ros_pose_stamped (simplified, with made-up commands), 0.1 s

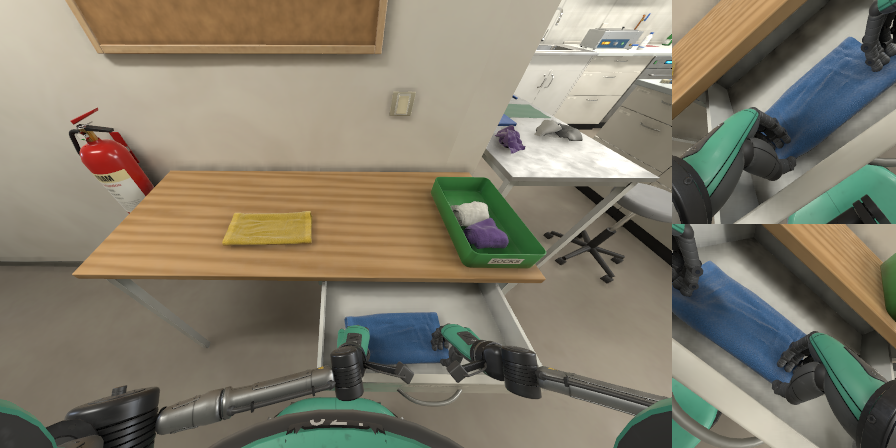R 270 -277 721, -12 9 -99, 98 14 -11, 21, tips 15 29 125, 21 64 126, 4 65 125, -13 65 122, -27 67 109. L 266 -68 721, -13 -10 -99, -98 14 11, 21, tips 15 -28 125, 21 -65 126, 4 -64 125, -12 -65 122, -28 -67 109. Base. Head 0 43. Camera 104 0 1384, 70 0 -72, 0 -100 0
right_pose: {position: {x: 0.2699, y: -0.2768, z: 0.7209}, orientation: {x: -0.654, y: -0.752, z: 0.007, w: 0.075}}
right_gripper: {position: 0.0206}
right_thumb: {thumb_x: 0.0149, thumb_y: 0.0289, thumb_z: 0.1245}
right_index: {index_x: 0.0209, index_y: 0.0644, index_z: 0.1256}
right_middle: {middle_x: 0.0038, middle_y: 0.0646, middle_z: 0.1252}
right_ring: {ring_x: -0.0130, ring_y: 0.0649, ring_z: 0.1215}
right_little: {little_x: -0.0274, little_y: 0.0671, little_z: 0.1092}
left_pose: {position: {x: 0.2664, y: -0.0678, z: 0.7214}, orientation: {x: 0.654, y: -0.752, z: -0.006, w: 0.081}}
left_gripper: {position: 0.0214}
left_thumb: {thumb_x: 0.0149, thumb_y: -0.0281, thumb_z: 0.1247}
left_index: {index_x: 0.0208, index_y: -0.0646, index_z: 0.1255}
left_middle: {middle_x: 0.0038, middle_y: -0.0644, middle_z: 0.1255}
left_ring: {ring_x: -0.0123, ring_y: -0.0648, ring_z: 0.1219}
left_little: {little_x: -0.0276, little_y: -0.0666, little_z: 0.1092}
base: {forward: 0.0000, left: 0.0000, turn_left: 0.000}
head: {pan: -0.001, tilt: 0.751}

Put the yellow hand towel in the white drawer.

right_pose: {position: {x: 0.2658, y: -0.2778, z: 0.7228}, orientation: {x: -0.654, y: -0.750, z: 0.030, w: 0.094}}
right_gripper: {position: 0.0209}
right_thumb: {thumb_x: 0.0150, thumb_y: 0.0282, thumb_z: 0.1246}
right_index: {index_x: 0.0209, index_y: 0.0648, index_z: 0.1256}
right_middle: {middle_x: 0.0038, middle_y: 0.0649, middle_z: 0.1252}
right_ring: {ring_x: -0.0130, ring_y: 0.0651, ring_z: 0.1215}
right_little: {little_x: -0.0274, little_y: 0.0672, little_z: 0.1092}
left_pose: {position: {x: 0.2622, y: -0.0671, z: 0.7226}, orientation: {x: 0.654, y: -0.749, z: -0.029, w: 0.101}}
left_gripper: {position: 0.0213}
left_thumb: {thumb_x: 0.0151, thumb_y: -0.0284, thumb_z: 0.1248}
left_index: {index_x: 0.0207, index_y: -0.0645, index_z: 0.1255}
left_middle: {middle_x: 0.0038, middle_y: -0.0638, middle_z: 0.1253}
left_ring: {ring_x: -0.0122, ring_y: -0.0649, ring_z: 0.1218}
left_little: {little_x: -0.0275, little_y: -0.0667, little_z: 0.1092}
